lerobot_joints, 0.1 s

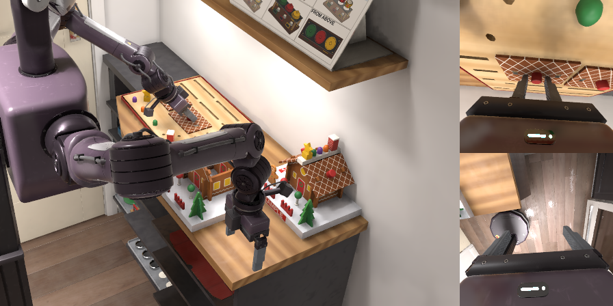R joints -2 120 -4 122 -68 22 126, 363 -400 192, 0 0 -100, 0 -100 0, 110. L joints 94 64 -123 100 -28 -25 120, 590 341 39, 61 4 -79, -6 100 0, 34. Torso joints 771. Base. Camera -181 -1216 1169, 42 69 -59, 88 -48 6
{"right_j1.pos": -1.5, "right_j2.pos": 120.5, "right_j3.pos": -4.1, "right_j4.pos": 122.3, "right_j5.pos": -67.9, "right_j6.pos": 22.4, "right_j7.pos": 126.0, "right_grip.pos": 100, "left_j1.pos": 93.8, "left_j2.pos": 64.2, "left_j3.pos": -123.2, "left_j4.pos": 99.8, "left_j5.pos": -27.8, "left_j6.pos": -25.1, "left_j7.pos": 119.7, "left_grip.pos": 31, "t1.pos": 771.2, "forward.pos": 0.0, "left.pos": 0.0, "turn_left.pos": 0.0}

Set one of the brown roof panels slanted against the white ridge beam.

{"right_j1.pos": -1.5, "right_j2.pos": 120.5, "right_j3.pos": -4.1, "right_j4.pos": 122.3, "right_j5.pos": -67.9, "right_j6.pos": 22.4, "right_j7.pos": 126.0, "right_grip.pos": 100, "left_j1.pos": 93.8, "left_j2.pos": 64.2, "left_j3.pos": -123.1, "left_j4.pos": 99.8, "left_j5.pos": -27.9, "left_j6.pos": -25.1, "left_j7.pos": 119.7, "left_grip.pos": 0, "t1.pos": 771.2, "forward.pos": 0.1, "left.pos": 0.0, "turn_left.pos": 0.0}
